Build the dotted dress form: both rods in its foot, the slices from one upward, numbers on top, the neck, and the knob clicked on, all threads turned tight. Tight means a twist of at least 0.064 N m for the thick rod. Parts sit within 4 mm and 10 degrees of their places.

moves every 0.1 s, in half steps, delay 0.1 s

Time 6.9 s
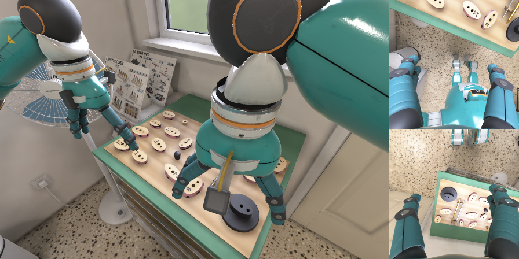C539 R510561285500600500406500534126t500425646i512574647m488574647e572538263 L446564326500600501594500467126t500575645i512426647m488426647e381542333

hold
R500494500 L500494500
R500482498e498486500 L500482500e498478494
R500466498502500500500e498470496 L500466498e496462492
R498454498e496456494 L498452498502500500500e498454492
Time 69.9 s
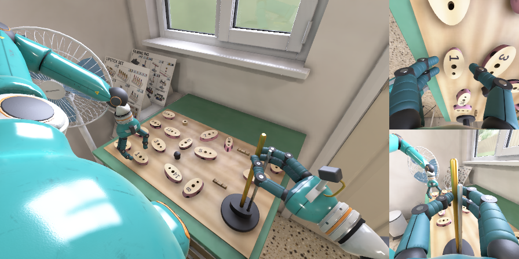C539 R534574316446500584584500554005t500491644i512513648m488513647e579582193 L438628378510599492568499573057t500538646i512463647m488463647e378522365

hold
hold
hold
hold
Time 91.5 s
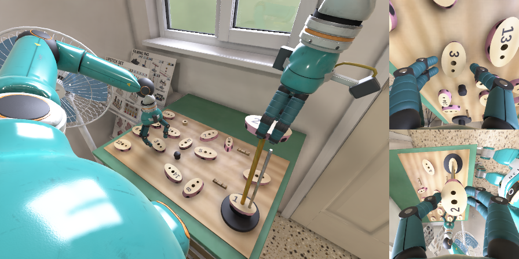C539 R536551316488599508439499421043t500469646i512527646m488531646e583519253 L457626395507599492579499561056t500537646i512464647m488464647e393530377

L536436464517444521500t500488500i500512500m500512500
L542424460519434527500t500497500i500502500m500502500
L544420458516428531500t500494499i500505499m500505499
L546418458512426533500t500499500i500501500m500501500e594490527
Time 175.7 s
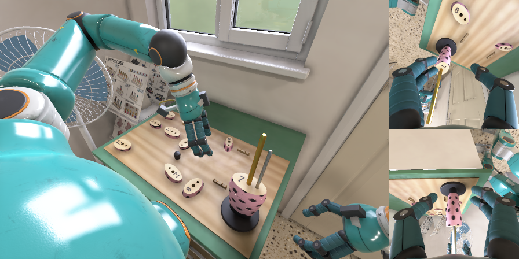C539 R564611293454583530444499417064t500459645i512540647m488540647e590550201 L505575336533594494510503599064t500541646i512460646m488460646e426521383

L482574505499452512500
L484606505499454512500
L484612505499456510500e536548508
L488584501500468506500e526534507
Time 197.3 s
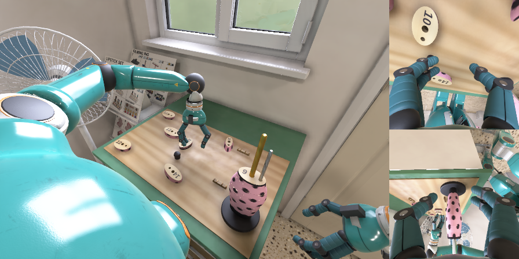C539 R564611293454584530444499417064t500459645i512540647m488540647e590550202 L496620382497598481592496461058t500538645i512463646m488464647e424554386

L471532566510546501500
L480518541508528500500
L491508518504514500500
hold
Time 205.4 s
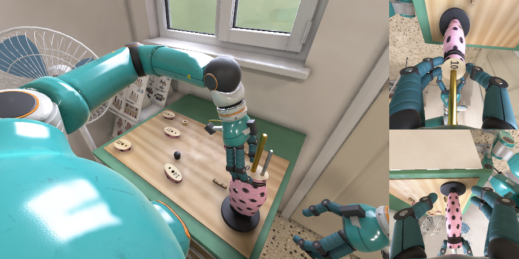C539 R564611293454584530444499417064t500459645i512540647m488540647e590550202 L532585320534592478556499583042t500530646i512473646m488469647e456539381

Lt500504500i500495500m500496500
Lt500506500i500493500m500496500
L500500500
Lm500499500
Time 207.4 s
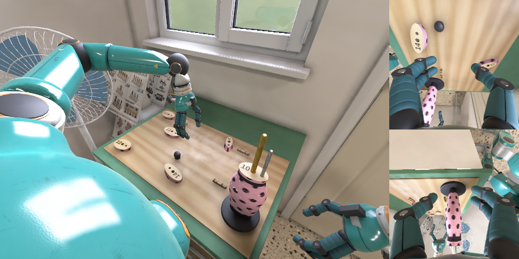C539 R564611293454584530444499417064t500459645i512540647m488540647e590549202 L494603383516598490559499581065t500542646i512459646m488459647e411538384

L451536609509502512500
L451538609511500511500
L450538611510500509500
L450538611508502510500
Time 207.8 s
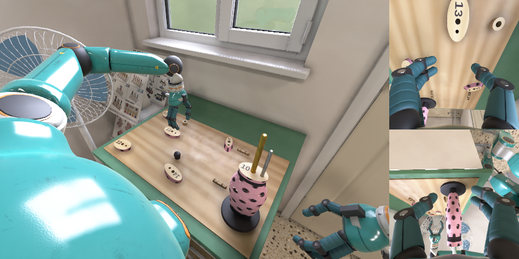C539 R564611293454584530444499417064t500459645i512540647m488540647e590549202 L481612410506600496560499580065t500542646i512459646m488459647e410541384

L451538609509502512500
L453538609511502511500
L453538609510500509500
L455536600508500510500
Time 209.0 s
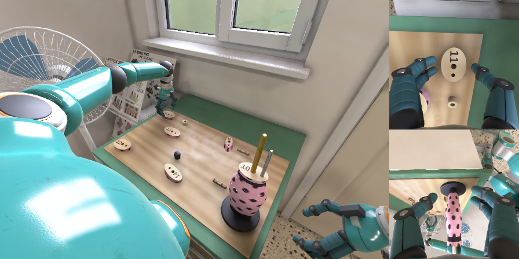C539 R564611293454584530444499417064t500459645i512540647m488540647e590549202 L460628454492599506561500579065t500542646i512459646m488459647e432555385

L500520500t500496500i500504500m500504500
L500524500502500502500t500497500i500502500m500502500
L500520500t500497500i500503500m500503500
L500512500t500497500i500502500m500502500
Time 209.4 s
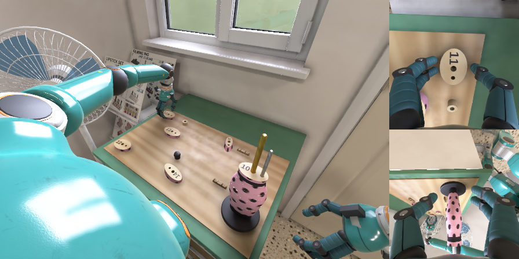C539 R564611293454584530444499417064t500459645i512540647m488540647e590549202 L460632455491599507561500579061t500539646i512461646m488461647e433557385

L500504500t500494499i500505500m500505499
Lt500499500i500501500m500501500
Lt500497500i500503500m500504500
Lt500495500i500505500m500505500
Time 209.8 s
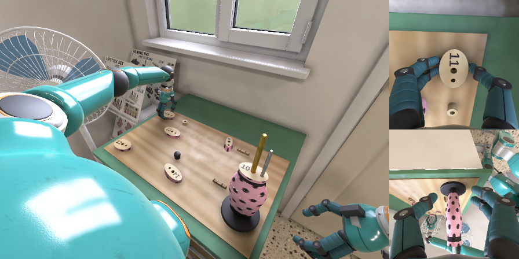C539 R564611293454584530444499417064t500459645i512540647m488540647e590549202 L460633454491599507561500579054t500536645i512464646m488464646e433558385

Lt500495500
Lt500501500i500505500m500499500
Lt500501500i500501500
Lt500496499i500502500m500503500
Lt500491498i500503499m500506499
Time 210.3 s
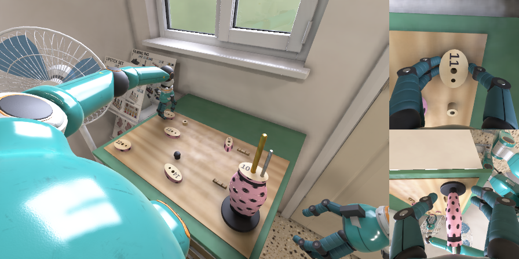C539 R564611293454584530444499417064t500459645i512540647m488540647e590549202 L460633454491599507561500579051t500535646i512468647m488465647e433558385

Lt500489498i500506499m500508499
hold
L500498500i500507499m500508499
L502486496
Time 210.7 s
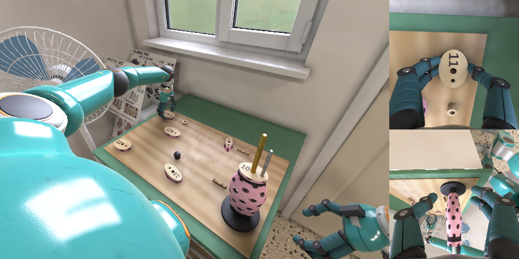C539 R564611293454584530444499417064t500459645i512540647m488540647e590549202 L460633454491599507561499579048t500532645i512468646m488466647e433558385

L507470488
L518450467
L529434442e442442505
L538428426498498498500
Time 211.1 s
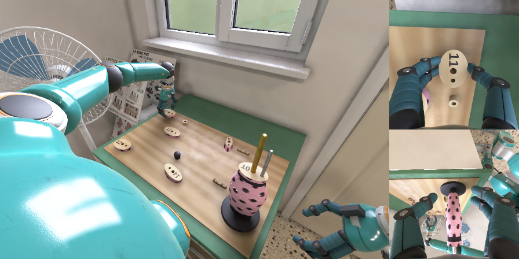C539 R564611293454583530444499417064t500459645i512540647m488540647e590549202 L462626451491599508561499579048t500532645i512468646m488466647e427553386

L544428414
L547428409
L549426407
L549426409
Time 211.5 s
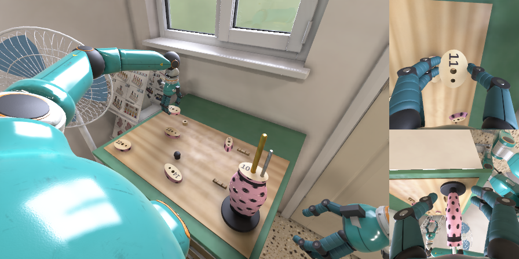C539 R564611293454583530444499417064t500459645i512540647m488540647e590549202 L471610433492599508561499580048t500532645i512469646m488467647e417541385

L549426409
L549428409498498500500
L549428409
L547428409
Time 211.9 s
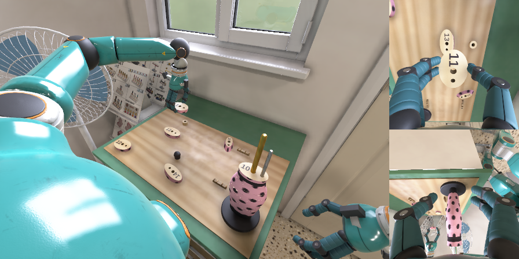C539 R564611293454583530444499417064t500459645i512540647m488540647e590549202 L482594414492599508560498580048t500532645i512469646m488467647e416535385

L549428409
L550428411e544470500
L549426409
L547428409
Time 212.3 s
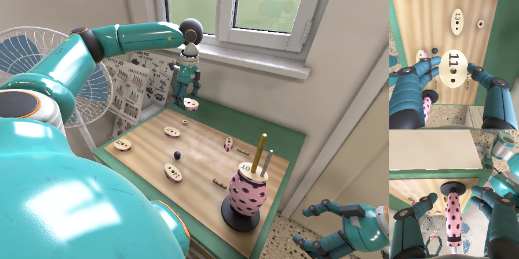C539 R564611293454584530444499417064t500459645i512540647m488540647e590550202 L494577391492599508560498580048t500532645i512469646m488467647e426527385

L547428409e560460491
Re500498498 L548428411e559442483
L548428411500498500500e561430473
L547432409e560428467
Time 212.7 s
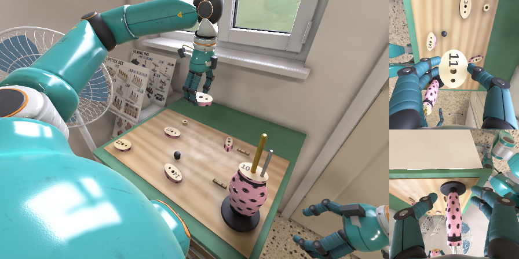C539 R564611293454584530444499417064t500459645i512540647m488540647e590549202 L503562374492599508560498580048t500532645i512469646m488467647e436520383

L547436409e558430461
L551452405e564438457
L553474399e572462458
L557486395e578474456
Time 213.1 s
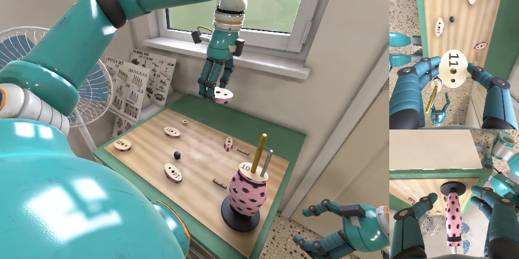C539 R564611293454584530444499417064t500459645i512540647m488540647e590549202 L516549351492599508559498581048t500532645i512469646m488467647e454503372

L557502393498498498500
L557504395
L551506403
L538504428
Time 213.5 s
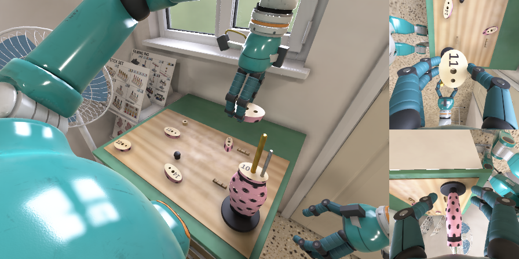C539 R564611293454584530444499417064t500459645i512540647m488540647e590549202 L527548330493600507558499581048t500532645i512469646m488467647e468501364

L524502457
L511502481
L502500494500500500500
hold
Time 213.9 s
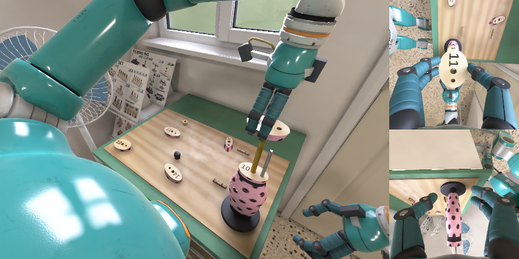C539 R564611293454584530444499417064t500459645i512540647m488540647e590549202 L533549319493600507559499581048t500532645i512469646m488467647e476500357

hold
L500504500
L500510500502502498500
L500516500
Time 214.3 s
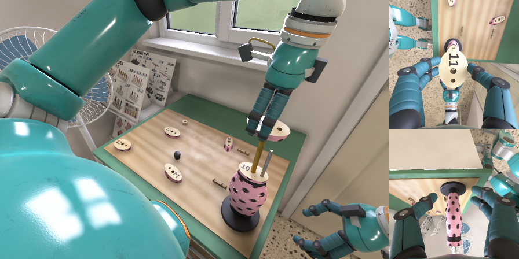C539 R564611293454584530444499417064t500459645i512540647m488540647e590549202 L533549319493600507558498581048t500532645i512469646m488467647e476500357

L500522500
L500532500
L500540500
L500542500
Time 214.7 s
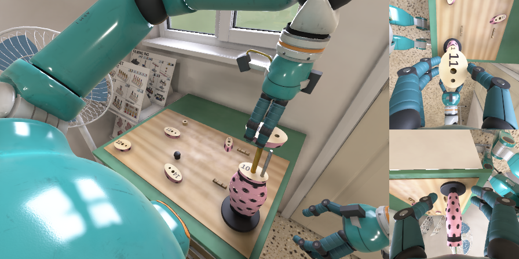C539 R564611293454584530444499417064t500459645i512540647m488540647e590549202 L533554319494599508559497581048t500532645i512469646m488467647e477502358

L500542500
L498542500496500494500
L498544502491500486500
L496534504485500479500
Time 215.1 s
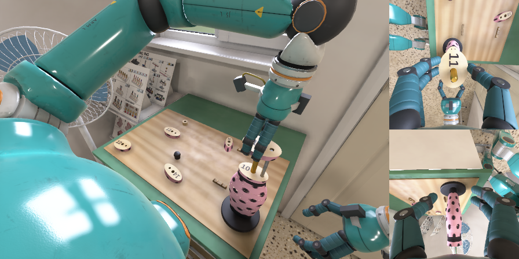C539 R564611293454583530444499417064t500459645i512540647m488540647e590549202 L533565319497600506559497581048t500532645i512469646m488467647e476508362

L496524504481500475500
L496522504479500471500
L496522502476500469500e438528547
L496522502476500469500t500492499i500506499m500509498
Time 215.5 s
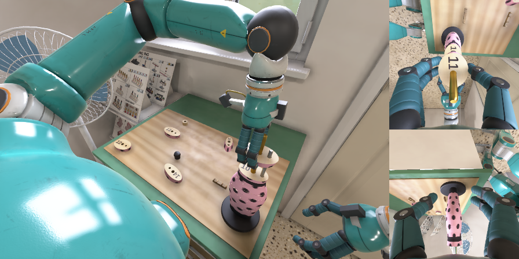C539 R564611293454583530444499417064t500459645i512540647m488540647e590549202 L533570319514599494558497581045t500531645i512470646m488467647e468513370

L496524502479500471500
L496534502483500479500
L498542502489500487500t500494499i500503500m500507499
L500534502t500499500i500499501m500502500
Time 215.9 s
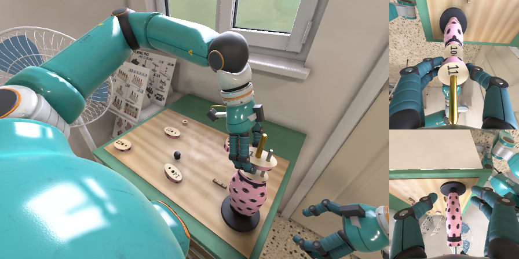C539 R564611293454584530444499417064t500459645i512540647m488540647e590549202 L532577320535591479558497582039t500529645i512475646m488468646e454522380

L500520500498500498500t500502500i500496500m500499500
Lt500504500i500495500m500498500
Lt500504500i500494500m500497500
L500500500t500505500i500494500m500495500
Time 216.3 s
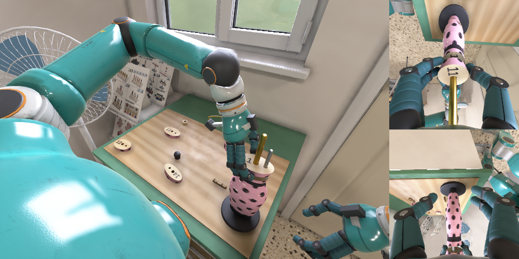C539 R564611293454584530444499417064t500459645i512540647m488540647e590549202 L532581320536590478558497582044t500531645i512472646m488467646e454524380

Lt500509500i500490500m500492500
hold
Lm500497500
L498500502
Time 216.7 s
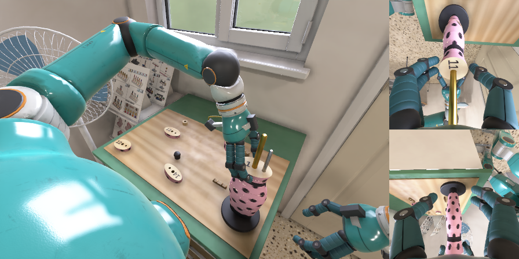C539 R564611293454584530444499417064t500459645i512540647m488540647e590549202 L532581320536590478558497582060t500539645i512463646m488460647e454524380

L487500511i500498501m500501500
L469500524t500503500i500496501m500498500
L440500543
L417506558502500502500i500498500
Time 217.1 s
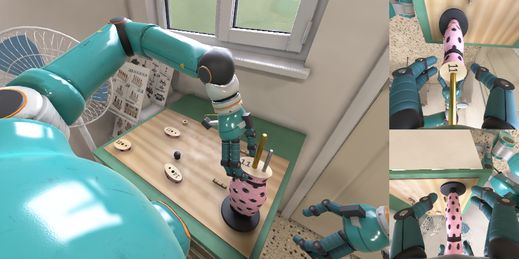C539 R564611293454583530444499417064t500459645i512540647m488540647e590549202 L529581322536590478558497582065t500542645i512459647m488459647e450524381

L405520565502500506500e384496512
L403534565502498508500
L401540563504498508500
L399546563504498508500
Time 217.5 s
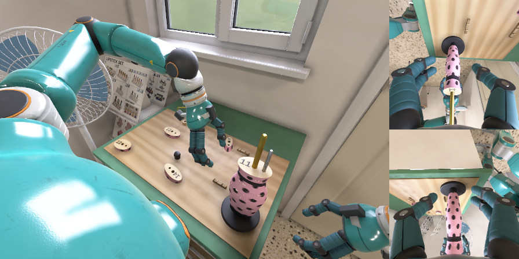C539 R564611293454583530444499417064t500459645i512540647m488540647e590549202 L509585336534592479557497582069t500543645i512457647m488458646e425524384

L399546565504498508500
L397546565504498508500
L397546565504498508500
L401546563505498510500
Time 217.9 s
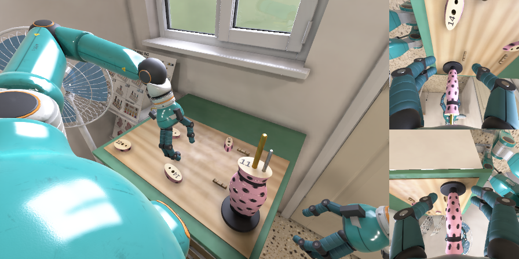C539 R564611293454583530444499417064t500459645i512540647m488540647e590549202 L486596350529594483556498583069t500543645i512457647m488458646e399525378

L403546563504496508500
L401546563504496508500
L399546565504498508500
L399546563504498508500
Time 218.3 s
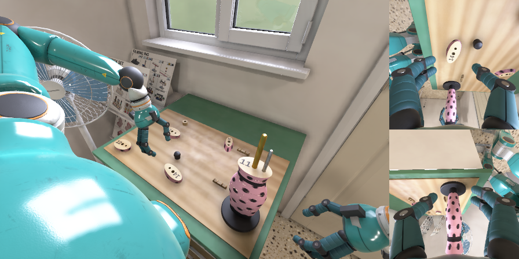C539 R564611293454583530444499417064t500459645i512540647m488540647e590549202 L461607366523596487554499584069t500543645i512457647m488458646e379520365

L397546565506498508500e464490462
L401544563506498508500
L403544563504498508500
L401546563505498510500
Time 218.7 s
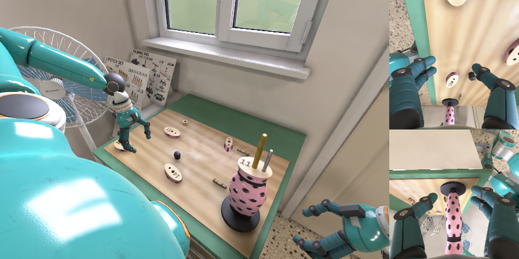C539 R564611293454583530444499417064t500459645i512540647m488540647e590549202 L442616378519598490553498585069t500544645i512457647m488458646e373518359

L405544561504498508500
L411538557504498508500
L432528544504498506500
L457518528
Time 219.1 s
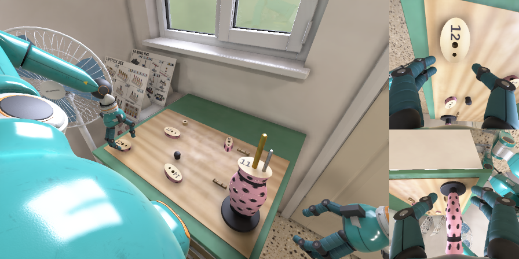C539 R564611293454584530444499417064t500459645i512540647m488540647e590549202 L420625391513599492552500586069t500544645i512457647m488458646e373518358

L481508513
hold
hold
hold
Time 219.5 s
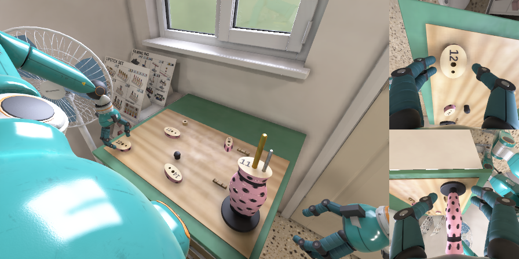C539 R564611293454584530444499417064t500459645i512540647m488540647e590549202 L414628395512599493551499586069t500544645i512457647m488458646e373518358

L500506500
L500510500500500502500
L500518498
L500522498t500496500i500504500m500504500
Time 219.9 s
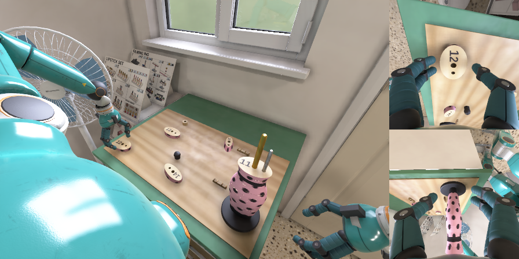C539 R564611293454584530444499417064t500459645i512540647m488540647e590549202 L414629395512599494551500586069t500544645i512457647m488458646e374519360

L500520498i500502500m500503500
L500512500502500500500i500503500m500503500
L500506500t500497500i500502500m500502500
L500502500t500494500i500505500m500505500
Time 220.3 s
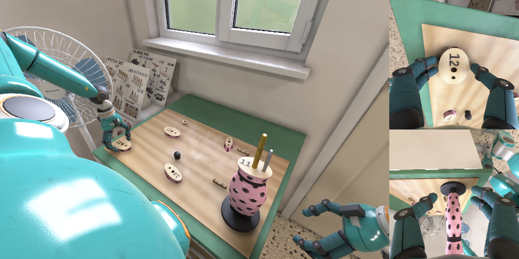C539 R564611293454584530444499417064t500459645i512540647m488540647e590549202 L414633395511599494552499586063t500540645i512460647m488460647e375520361

Lt500500501i500501500m500501500
Lt500497500i500504500m500504500
Lt500495500i500505500m500505500
hold
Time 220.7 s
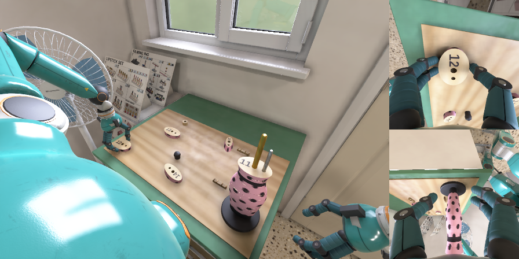C539 R564611293454584530444499417064t500459645i512540647m488540647e590549202 L414633395511599494552499586056t500537646i512463647m488463647e375520361

Lt500500499i500505500m500499500
Lt500501500i500501500
Lt500495499i500502499m500503499
Lt500491499i500504499m500506499
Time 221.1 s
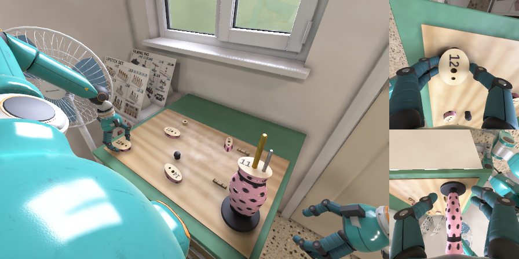C539 R564611293454584530444499417064t500459645i512540647m488540647e590549202 L414633395511599494552499586055t500537646i512466647m488463647e375520361

L500498500t500488498i500506499m500508499
L504486498t500490498i500507499
L514470491m500508499
L533452478e483490477
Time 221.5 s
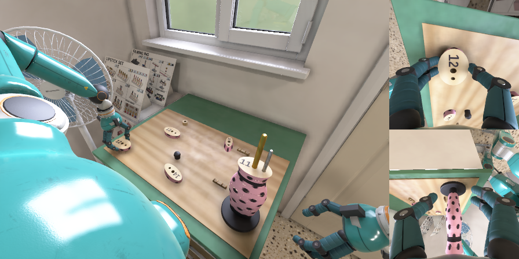C539 R564611293454584530444499417064t500459645i512540647m488540647e590549202 L415631395511599494551499586052t500534645i512466647m488464646e374519360

L554438465500502500500
L572432454
L581430446498502500500
L585432446
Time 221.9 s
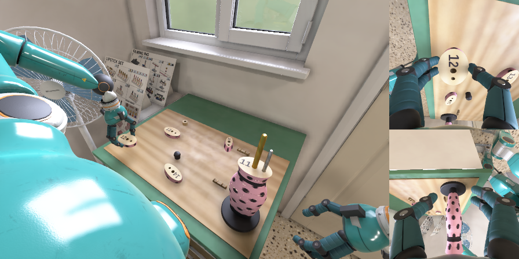C539 R564611293454584530444499417064t500459645i512540647m488540647e590549202 L428617386511599495552499585052t500534645i512466647m488464646e371517356

L585434446500502500500
L587432443500504498500
L587432443
L587432443
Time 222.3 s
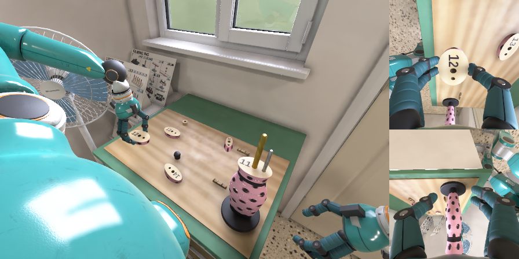C539 R564611293454584530444499417064t500459645i512540647m488540647e591549202 L447602374512599495554498584052t500534645i512466647m488464646e373517358

L587432443498502500500
L587432443
L587432443500502500500
L587432443500502498500e593502555
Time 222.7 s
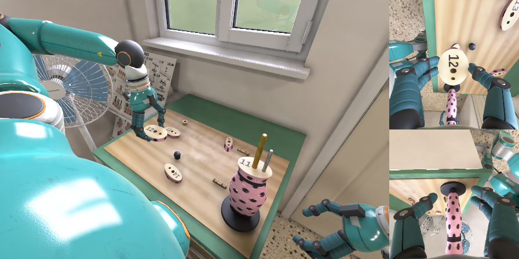C539 R564611293454584530444499417064t500459645i512540647m488540647e591549202 L467587362512599495555498584052t500534645i512466647m488464646e384520368

L587432443498502498500e603494549
L587432443e614488540
L587432443500502500500e622482530
L587430443500504498500e619474516
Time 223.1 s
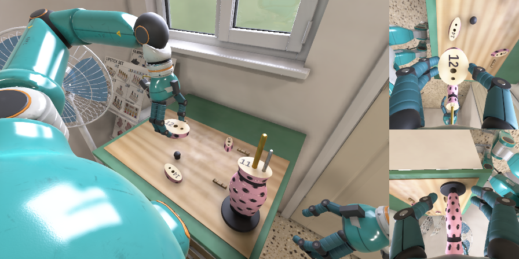C539 R564611293454584530444499417064t500459645i512540647m488540647e590549202 L486572349512599494556498583052t500534645i512466647m488464646e406519380

L589432443e620472504
L587432443e620470492
L585434444500502500500e611464480
L587442443
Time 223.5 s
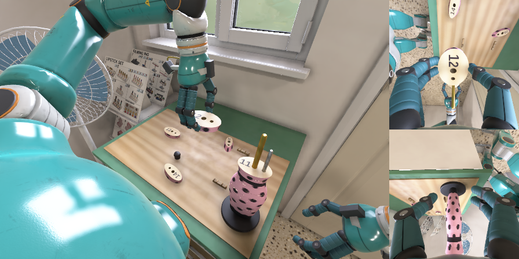C539 R564611293454584530444499417064t500459645i512540647m488540647e590549202 L505557337513599494557498582052t500534645i512466647m488464646e433513381

L589456441500502498500
L591476441500502498500
L585494446500502498500
L566502459
